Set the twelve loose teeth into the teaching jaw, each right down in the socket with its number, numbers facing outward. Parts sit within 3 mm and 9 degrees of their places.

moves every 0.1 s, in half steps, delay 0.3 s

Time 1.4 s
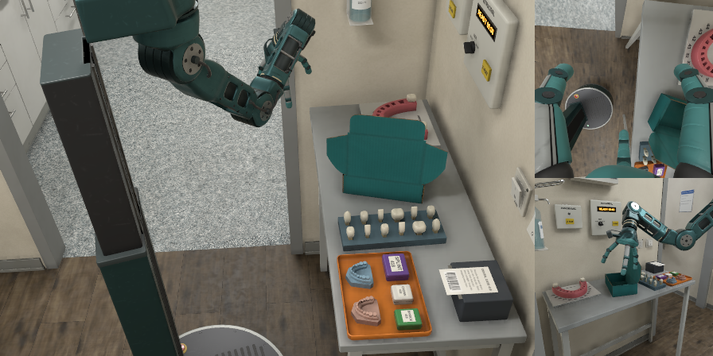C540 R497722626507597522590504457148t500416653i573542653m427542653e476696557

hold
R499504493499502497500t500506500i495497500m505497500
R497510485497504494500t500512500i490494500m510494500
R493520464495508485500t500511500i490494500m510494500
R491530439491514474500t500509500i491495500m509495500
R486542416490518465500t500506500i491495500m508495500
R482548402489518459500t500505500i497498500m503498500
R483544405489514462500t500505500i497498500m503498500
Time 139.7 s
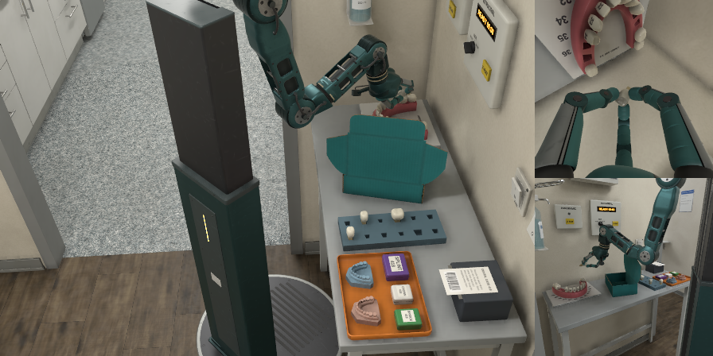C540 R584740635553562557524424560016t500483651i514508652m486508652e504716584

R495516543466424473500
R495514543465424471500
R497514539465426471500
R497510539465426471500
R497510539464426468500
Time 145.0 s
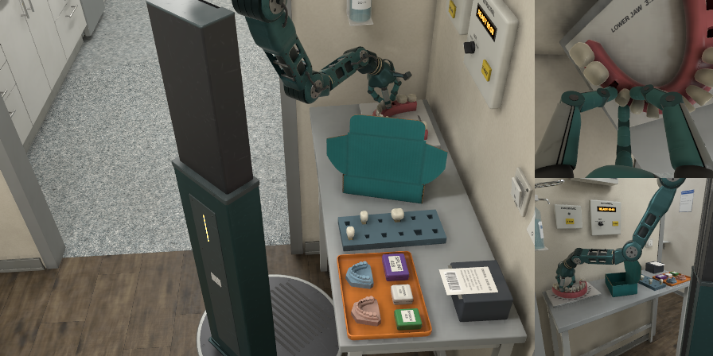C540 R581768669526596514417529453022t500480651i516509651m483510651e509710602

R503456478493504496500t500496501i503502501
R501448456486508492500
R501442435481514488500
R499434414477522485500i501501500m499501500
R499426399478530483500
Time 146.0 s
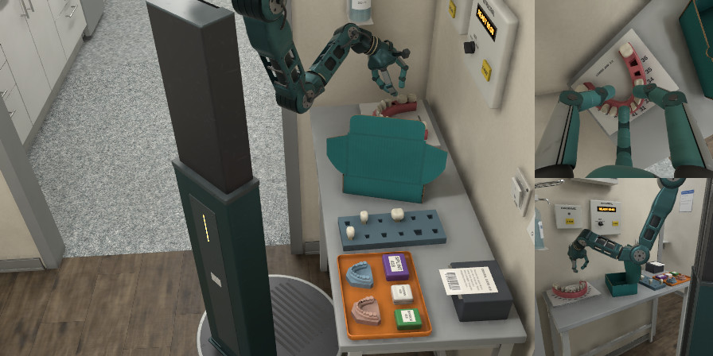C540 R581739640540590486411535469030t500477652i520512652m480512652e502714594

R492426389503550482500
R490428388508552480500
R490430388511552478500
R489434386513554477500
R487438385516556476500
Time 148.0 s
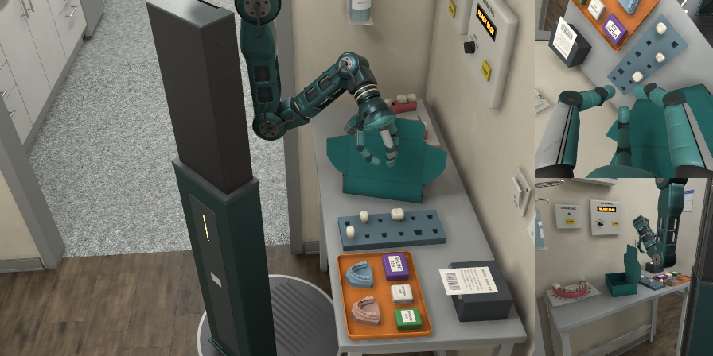C540 R555733535522595476474529592030t500477652i520512652m480512652e481718575

R475574501518494501500
R483550501513498500500
R489532503507498498500
R496514501
hold
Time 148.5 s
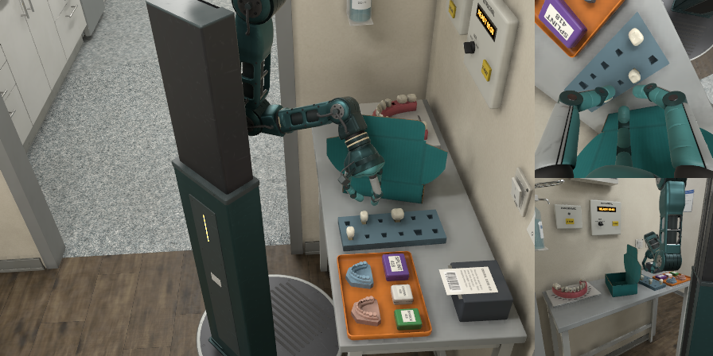C540 R547759535516599498463508592030t500477652i520512652m480512652e473717580

hold
hold
R498506501
R494514500502500501500
R494526500
R498532499
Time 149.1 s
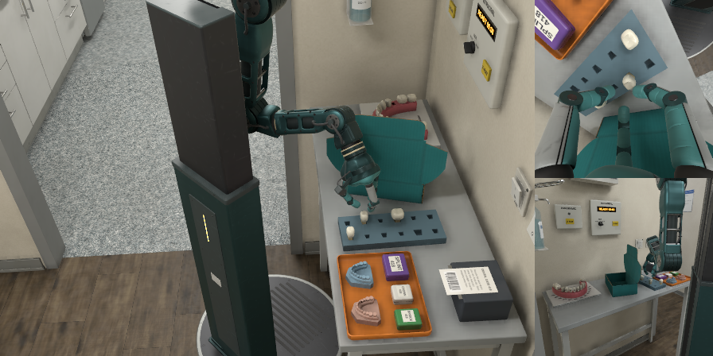C540 R546762535517598500462506592030t500477652i520512652m480512652e471717581

R502532501
R502528501
R500522500
R500516500
R500508500
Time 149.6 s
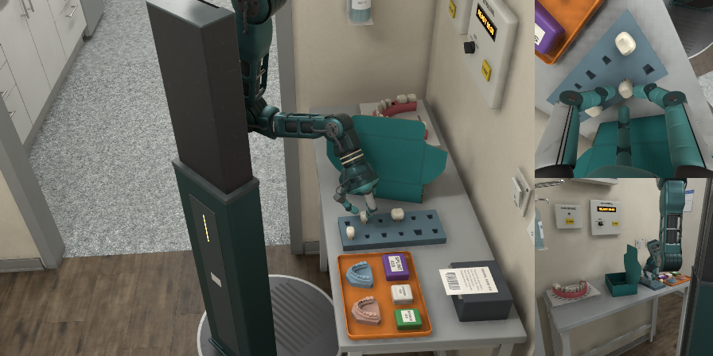C540 R545769535517599501462505592030t500477652i520512652m480512652e471716582

hold
hold
Rt500502500i498499500m502499500
Rt500504500i496498500m504498500
hold
Rt500504500i496498500m504498500
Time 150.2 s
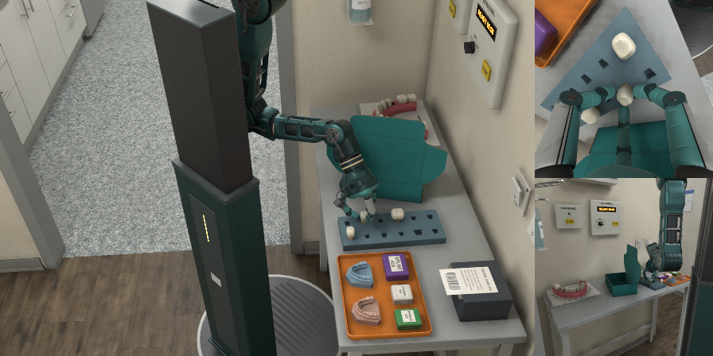C540 R545772535517599501462505592030t500477652i520512652m480512652e470716582

Rt500504500i496498500m504498500
Rt500504500i496498500m504498500
Rt500502499i496498498m504498498
Rt500508495i488493493m512493493
Rt500514492i482489488m519489488
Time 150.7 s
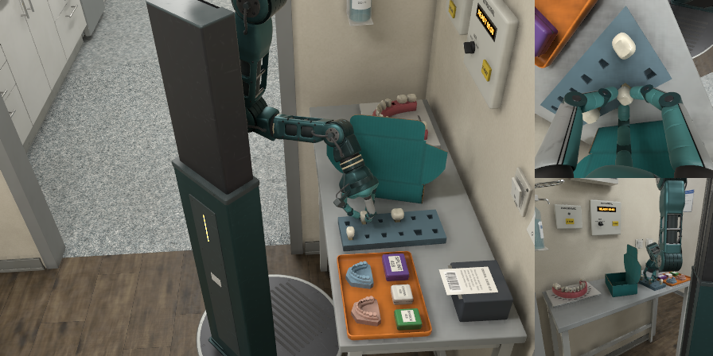C540 R545772535517599501462506592020t500482653i516509653m484509653e470716582

Rt500515492i481489488m519489488
R500498500
R500494500t500513494
R500490500
R500482500
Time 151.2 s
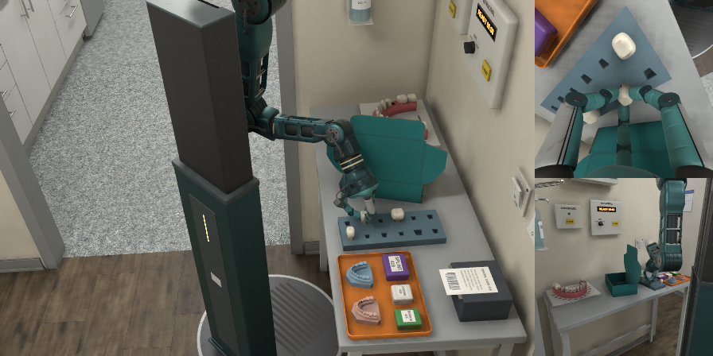C540 R545772535517599501462505592017t500483651i515508652m485509652e470716582

R500478500
R500476500
R500478500
R500484500
R500492500
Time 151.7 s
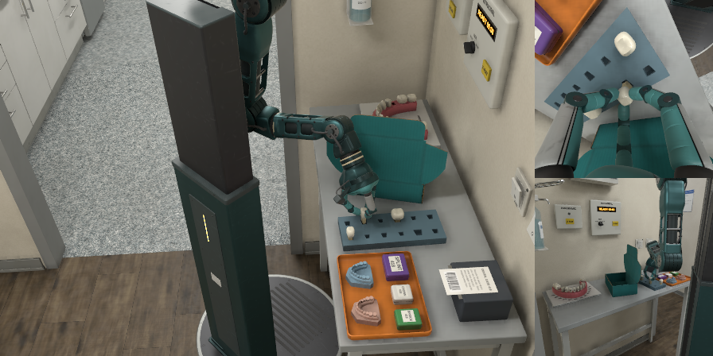C540 R545768535517599501462505592017t500483651i515508652m485509652e471716582

hold
hold
hold
R500492500
R500484500
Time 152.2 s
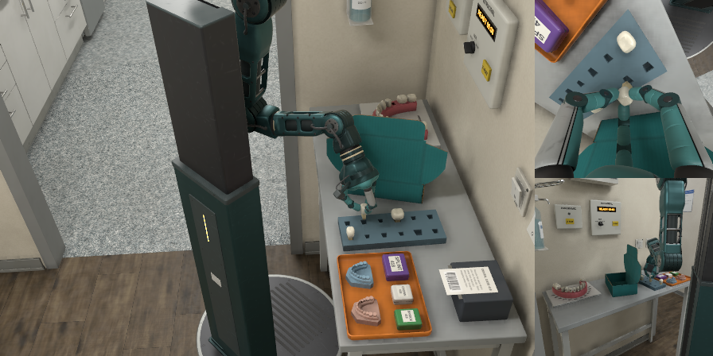C540 R545765535517599501462506592017t500483651i515508652m485509652e471716582

R500476500
R500470500500502500500
R502470501503508497500
R502472499508516494500
R505478497516530488500
R508482494522544482500
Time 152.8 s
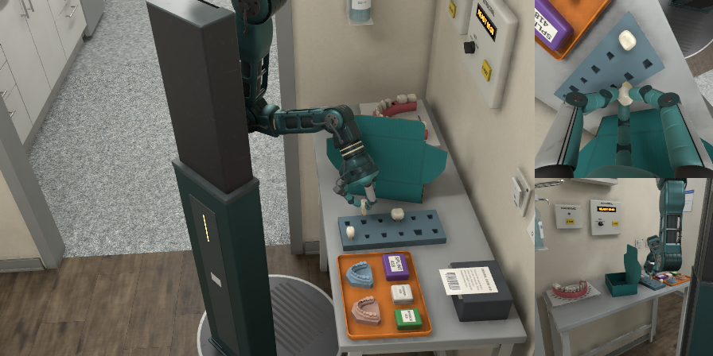C540 R545759535517598501463506593017t500483651i515508652m485509652e472717581

R514484490530558476500
R517482484533568473500
R518480482536574471500
R517480480537576469500
R517480480537576469500
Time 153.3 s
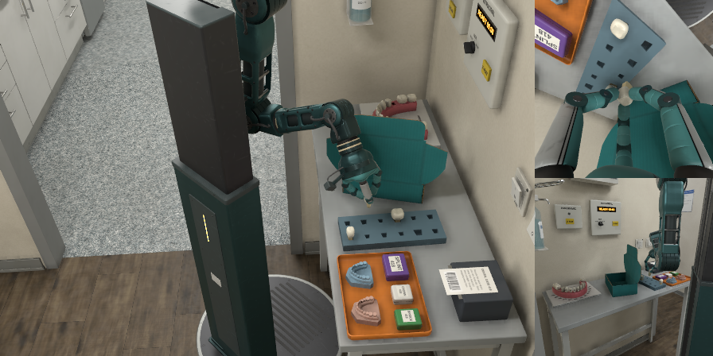C540 R548754534535593510500489599017t500483651i515508652m485509652e476717581

R518480482538574472500
R520478483540574472500
R520478483540574472500
R520478483542574473500
R519476485544572474500
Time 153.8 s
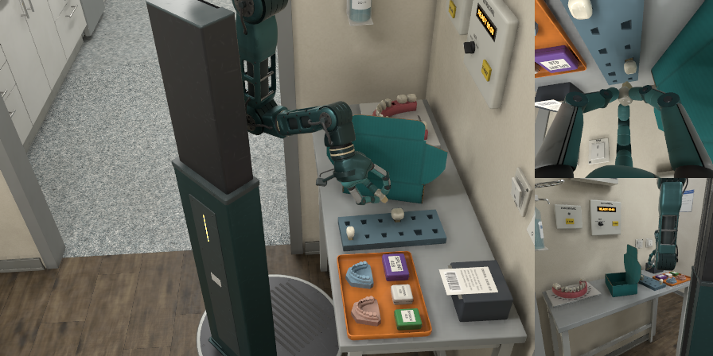C540 R553748529564576504553452570017t500483651i515508652m485509652e479718579

R521474486544572474500
R523472486546572474500
R525468487547572475500
R525466487547570475500
R526462489547568475500
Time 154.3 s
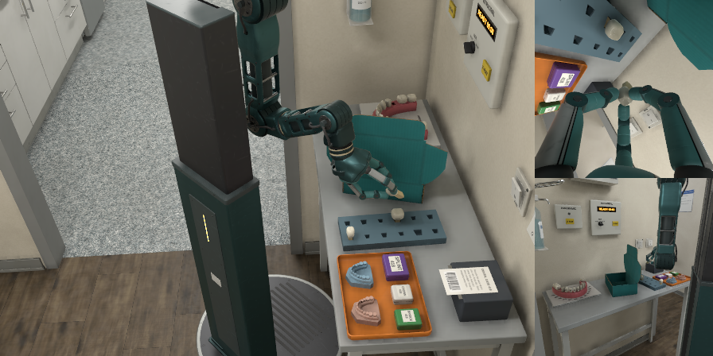C540 R559741524577561482562422504017t500483651i515508652m485509652e482718577

R527460494547566477500
R530458499546562479500
R530456505546560479500
R532452512549556477500
R534448519551554478500
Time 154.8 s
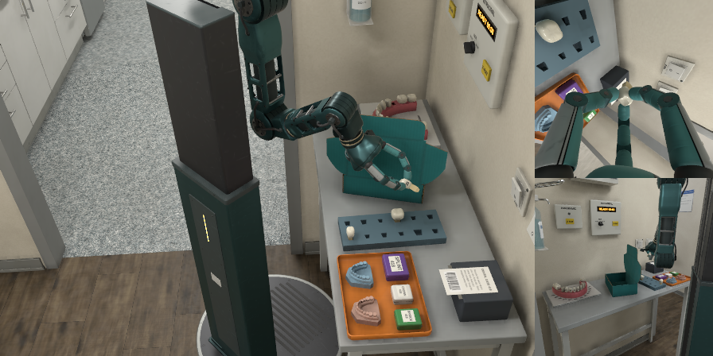C540 R566731521572557460526424440017t500483651i515508652m485509652e488718572

R536444528551552478500
R539442537551550478500
R544438549552548474500
R546436560551544471500
R546438575549538469500
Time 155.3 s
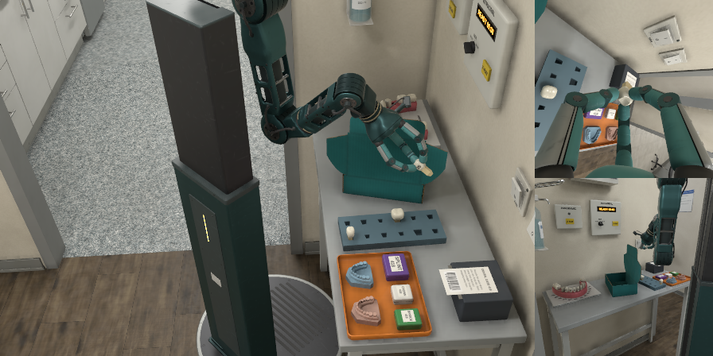C540 R575718526561564453476459412017t500483651i515508652m485509652e496717566

R548440590547532468500
R545452606542520473500
R542468617532510476500
R530494626519502487500
R519520629507494498500
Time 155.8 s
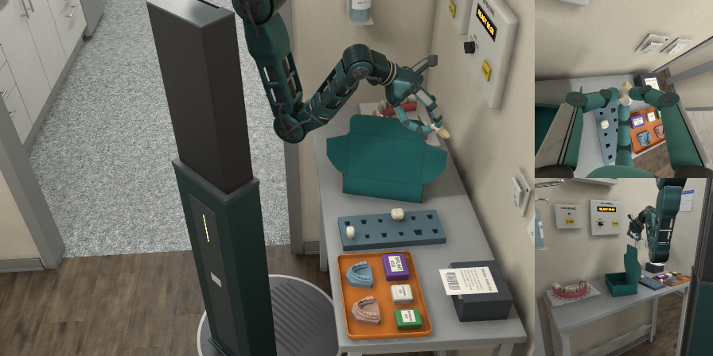C540 R588702545563567461441508420017t500483651i515508652m485509652e503716568

R509542628493486508500
R502556624485482516500
R495566618478478523500
R492572615475474526500
R491578610474472532500
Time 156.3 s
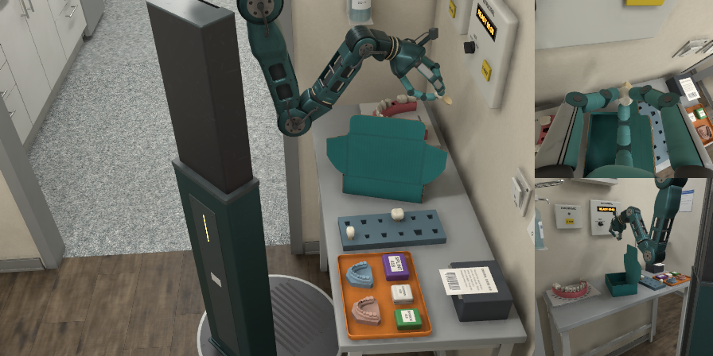C540 R594705578566568468444516419017t500483651i515508652m485509652e501717577

R493580606476470537500
R496582601482470545500
R497582597490472553500
R498580589502472561500
R496578582513474567500
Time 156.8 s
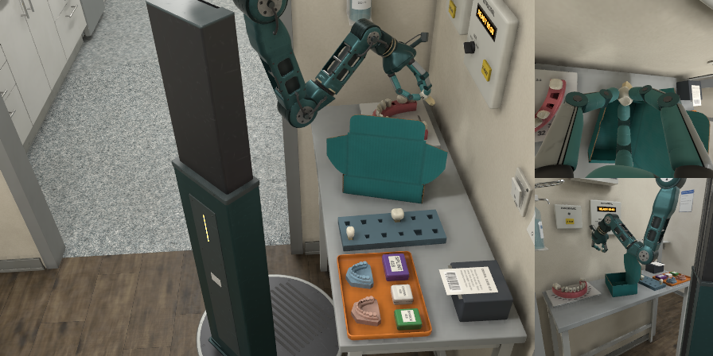C540 R591725608553578466465484408017t500483651i515508652m485509652e508714586

R495572570526478564500
R493562556536482561500
R493546542539490550500
R495532530534498538500
R497520518526502525500
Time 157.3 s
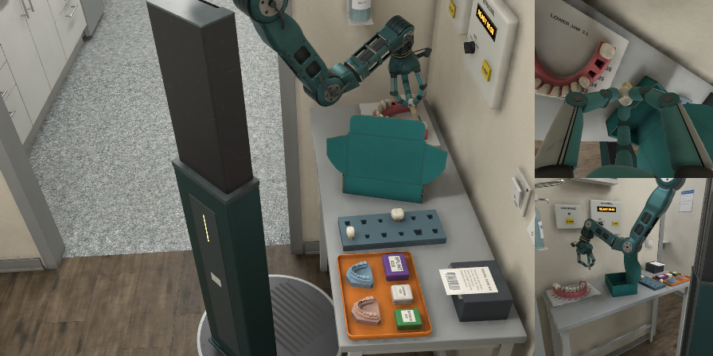C540 R589746630510598481498481402017t500483651i515508652m485509652e528704595

R497510510518504516500
R498504506
hold
hold
hold
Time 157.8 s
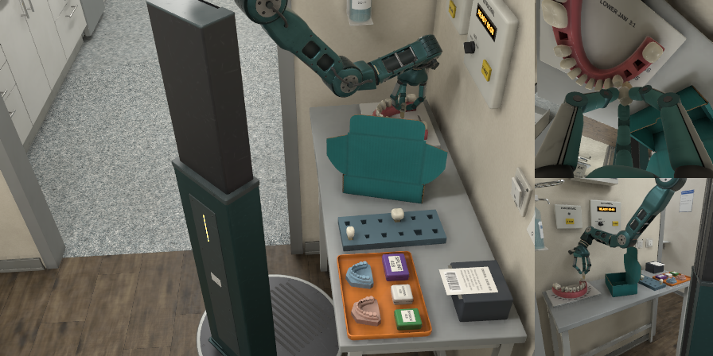C540 R587753637483598505502505400017t500483651i515508652m485509652e535699593

R501508498500498500500
R501516498
R502522501502498501500
R502526501
R500528500501498498500
R500528500
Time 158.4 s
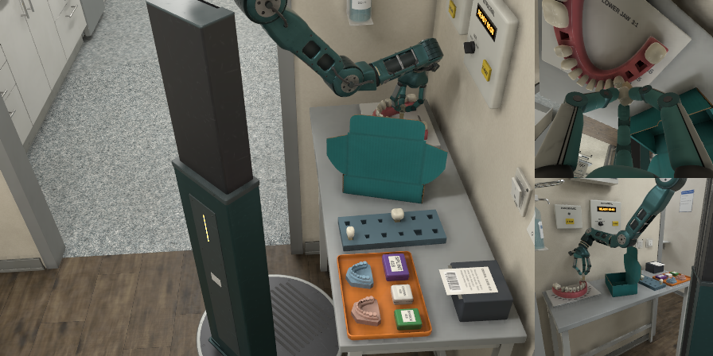C540 R587755637483598505502505400017t500483651i515508652m485509652e536699593

R500522500
R500516500
R500514500
R500514500
R500516500
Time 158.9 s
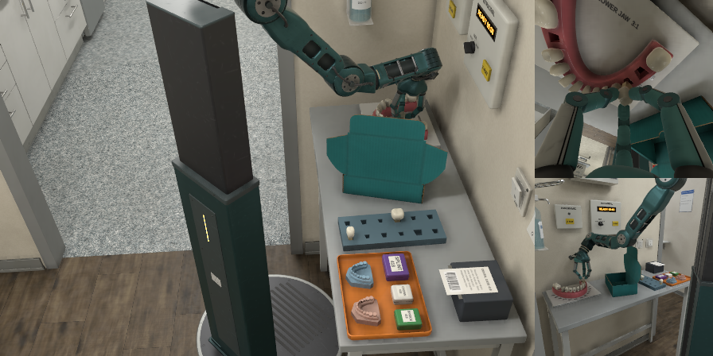C540 R587762637484599505504506400017t500483651i515508652m485509652e536699593

R500518500
R500522500
R500524500
R500526500
R500524500
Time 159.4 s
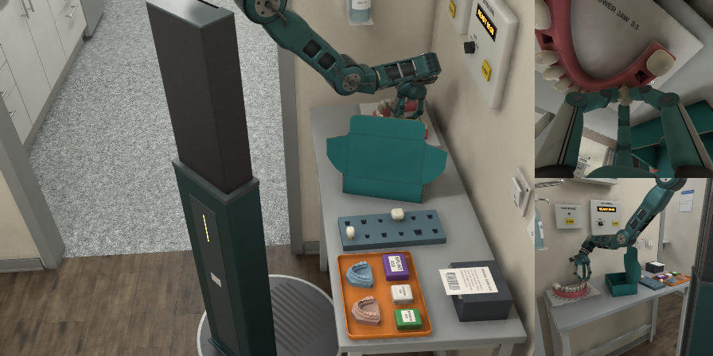C540 R587765637484599506504506400017t500483651i514508651m485509651e537698593

R500518500
R500512500
R500512500
hold
hold
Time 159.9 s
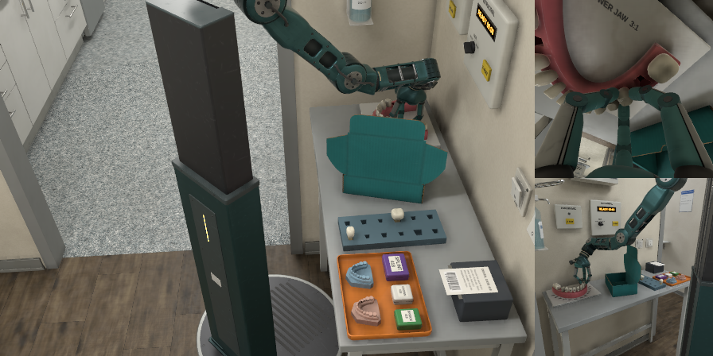C540 R587769637484599506504506400017t500483651i514508651m485509651e538697594

R500506500
R500502500499500502500t500510495i486492492m514491492
R500502500t500503499i495497498m505497498
Rt500499500i501500500m499500500
Rt500499500
Rt500498500i501501500m499501500
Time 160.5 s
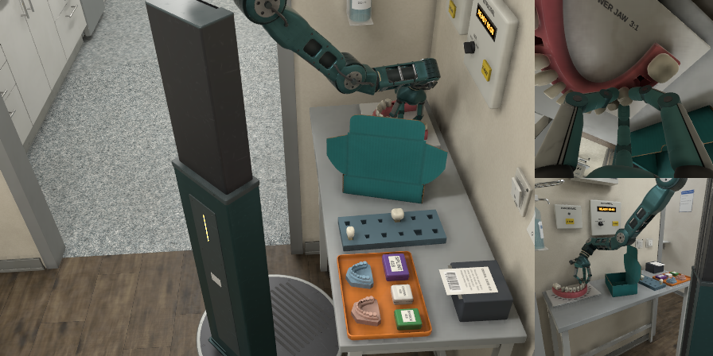C540 R587769637483598505504506400017t500483651i515508651m485509651e538697594

hold
R500500500
R500492500
R500482500
R498472499
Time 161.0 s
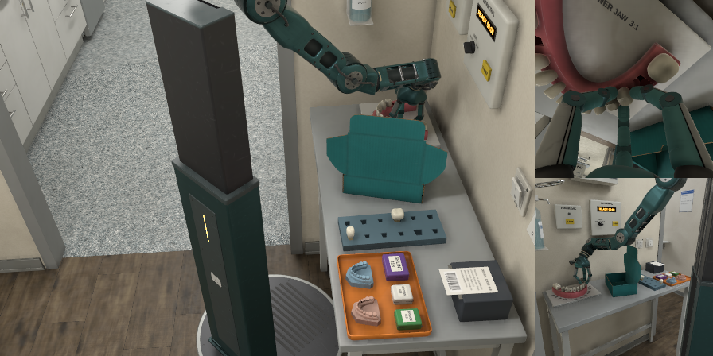C540 R587769637483598505504506400023t500480652i517510652m483510652e538697594

R498466499498500499500t500498500i503501500m498501500
R497462497494498494500t500497500i503502500
R495462494487496488500t500497501m497501501
R491460487477496478500i502501501
R487456479468498467500
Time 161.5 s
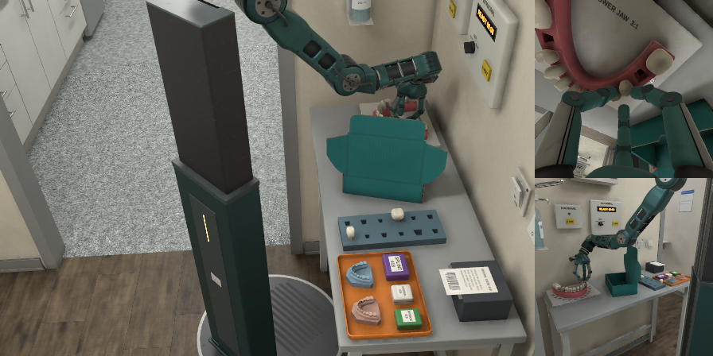C540 R587762637485599504504504400026t500479652i518511652m482511652e535699593

R483448468470506455500
R478440456476514449500
R476430441492526450500
R476422428510536453500
R480418416528546464500
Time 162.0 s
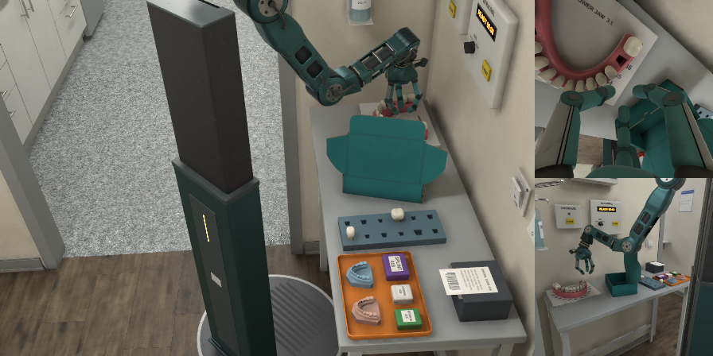C540 R585749629517597481498481402030t500477653i520512653m480512653e519709592

R485418412541550477500
R491420412551552490500
R495422413557550499500
R496424411560548502500
R493426408560546504500
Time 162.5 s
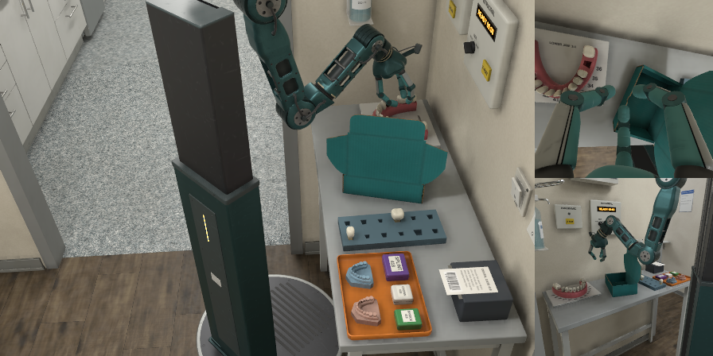C540 R580728608537593494457511410030t500477653i520512653m480512653e502716579

R490426403559542505500
R485428397557538505500
R479436391551534503500
R472444387543532503500
R462464384533530502500
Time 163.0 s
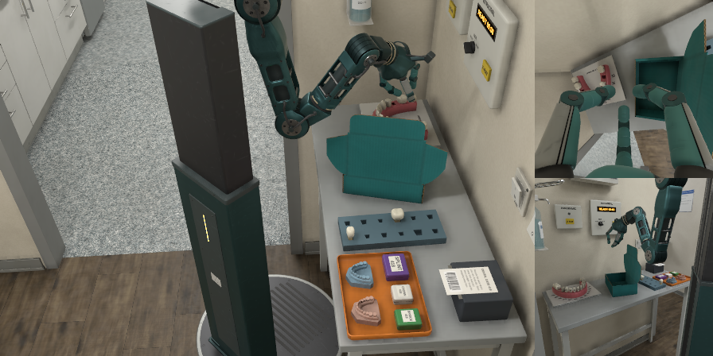C540 R577708585538588530427548451030t500477653i520512653m480512653e501716570

R455486382522532503500
R447524387512530508500
R441556398505530512500
R441582411497526516500
R444598424492522519500
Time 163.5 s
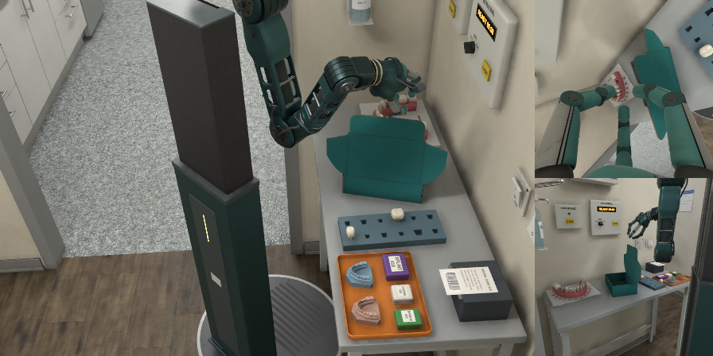C540 R567701555547578541417555489030t500477653i520512653m480512653e497716561

R446608436487518521500
R447614442485516523500
R447616448480512523500
R446614452478508523500
R448610457477502522500
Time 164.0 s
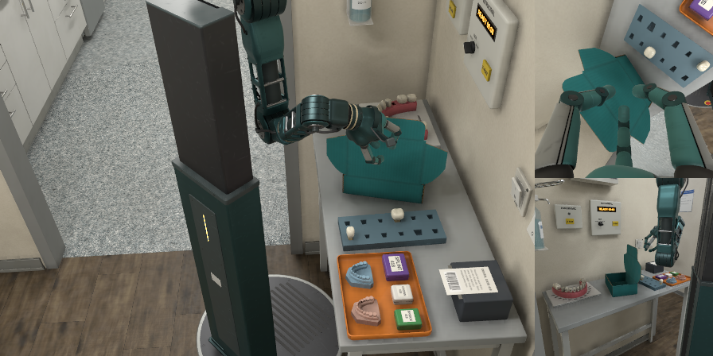C540 R552726535541587527409542503030t500477653i520512653m480512653e487718570

R451604462477500522500
R457588468477498520500
R466570475480496517500
R476548484486496512500
R484530491491496508500
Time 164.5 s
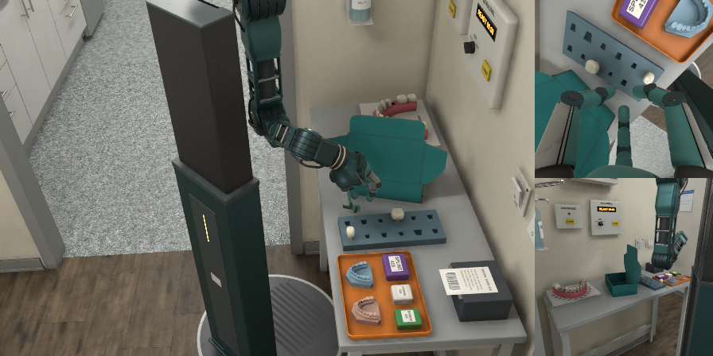C540 R538754523524597508403524499030t500477653i520512653m480512653e484718578

R491514495494498505500
hold
hold
R502506501
R501516502
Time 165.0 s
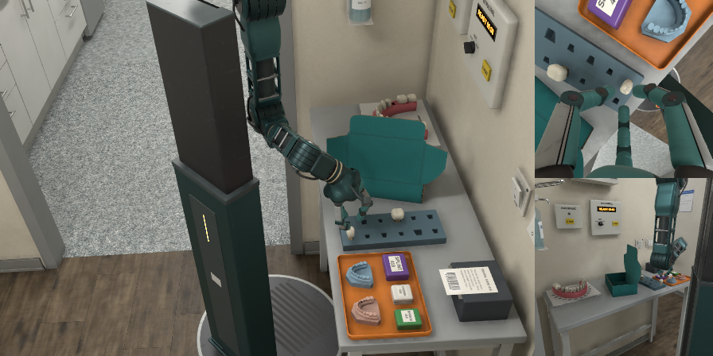C540 R534762521517599501402517495030t500477653i520512653m480512653e483718580

R499526502
R499532502
R500532500
R500530500
R500522500
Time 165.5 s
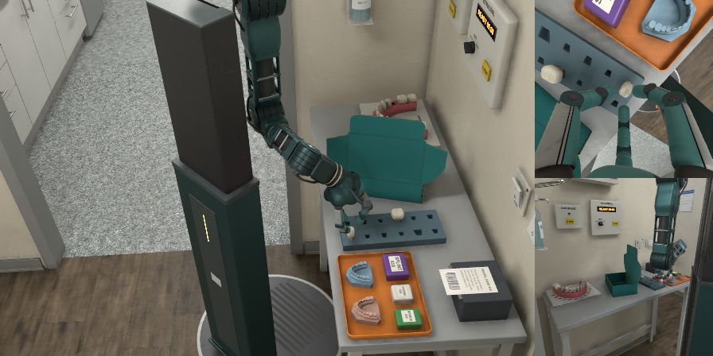C540 R534767521517599501402517495030t500477653i520512653m480512653e483718581

R500514500
R500508500
hold
hold
Rt500503500i497498500m503498500
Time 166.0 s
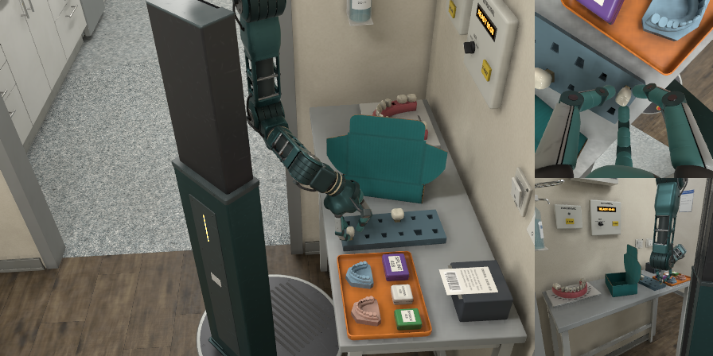C540 R534772521517599501402517495030t500477653i520512653m480512653e483718581

Rt500505500i495497500m505497500
Rt500505500
Rt500505500i495497500m505497500
Rt500501499i498499499m502499499
Rt500507497i491495495m509495495
Rt500513493i484491490m517490490
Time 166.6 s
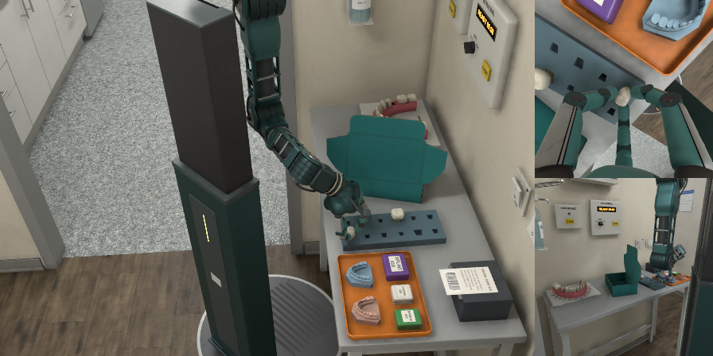C540 R534772521517599501402517495021t500481653i517510653m484509653e483718581

Rt500517492i479488487m521488487
R500498500t500516492i480489488
R500494500
R500490500m519489488
R500482500
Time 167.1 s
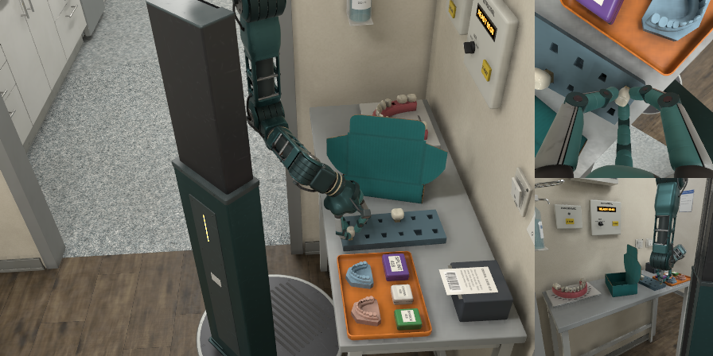C540 R534772521517599501402517495017t500483652i515509652m485508652e483718581

R500478500
R500476500
R500478500
R500484500
R500492500
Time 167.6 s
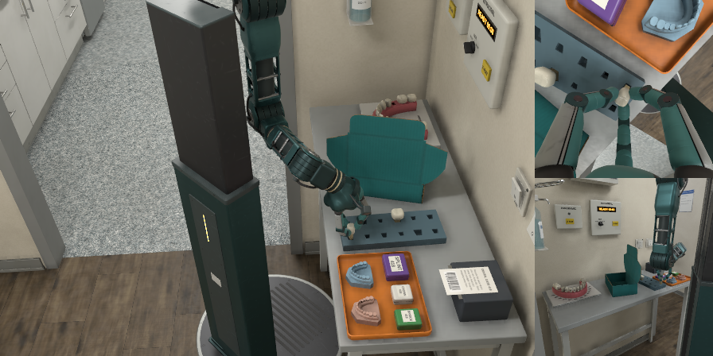C540 R534768521517599501402517495017t500483652i515509652m486508652e483718581

hold
hold
hold
R500492500
R500484500
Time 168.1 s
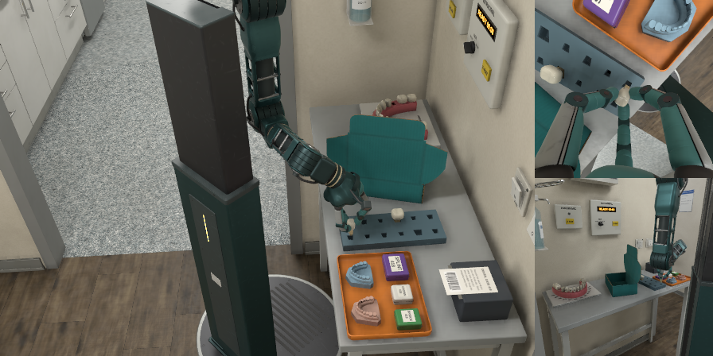C540 R534765521517599501402517495017t500483652i515509652m486508652e483718581

R500476500
R501468502501500498500
R505460504499498496500
R512450508500494492500
R524436516500486485500
R537420524500478479500
